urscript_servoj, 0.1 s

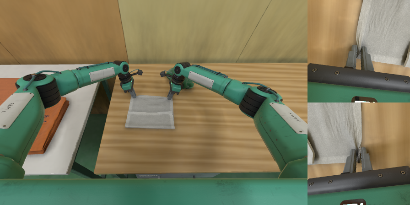R joints 66 21 -81 61 86 -75 -53, 686 -100 816, -12 26 -96, 99 0 -12, 12. L joints 74 21 -97 58 101 -68 -57, 700 126 816, -12 -25 -96, -99 -1 12, 11. Torso joints 691. Base. Head 0 52. Camera 131 0 1475, 61 0 -79, 0 -100 0
servoj([1.1477, 0.3613, -1.4201, 1.0596, 1.5093, -1.3060, -0.9202]) # right
rq_move(228) # right
servoj([1.2887, 0.3748, -1.7015, 1.0043, 1.7652, -1.1812, -0.9888]) # left
rq_move(231) # left
set_torso([0.691])
set_base([0.000, 0.000, 0.0000])
set_head([-0.0014, 0.9074])

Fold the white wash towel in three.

servoj([1.1470, 0.3483, -1.4147, 1.0275, 1.5361, -1.3425, -0.9355]) # right
rq_move(242) # right
servoj([1.2843, 0.3602, -1.6934, 0.9710, 1.7911, -1.2254, -1.0048]) # left
rq_move(242) # left
set_base([0.000, 0.000, 0.0001])
set_head([-0.0030, 0.9074])
